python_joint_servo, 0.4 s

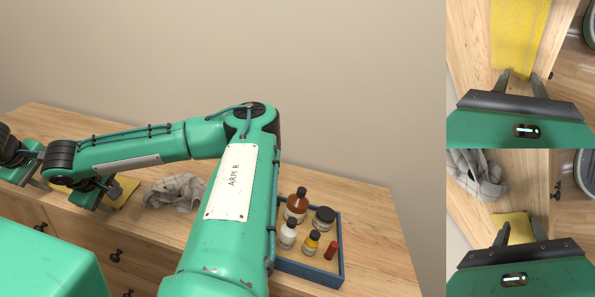R joints 95 -3 -103 110 67 -87 25, 441 131 37, 42 -1 -91, -91 -1 -42, 47. L joints 97 82 -110 141 57 -69 156, 440 340 39, 43 0 -90, -90 -1 -43, 48. Torso joints 526. Base. Camera 71 -267 561, 78 22 -58, 32 -95 7
right.servo_j([1.651, -0.051, -1.789, 1.917, 1.171, -1.518, 0.441])
right.gripper.move(0.047)
left.servo_j([1.695, 1.428, -1.918, 2.459, 0.997, -1.206, 2.722])
left.gripper.move(0.048)
torso.move(0.526)
base.move(0.000, 0.000, 0.000)

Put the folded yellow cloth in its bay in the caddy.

right.servo_j([1.672, -0.020, -1.729, 1.856, 1.269, -1.435, 0.108])
left.servo_j([1.793, 1.384, -1.930, 2.466, 1.099, -1.250, 2.524])
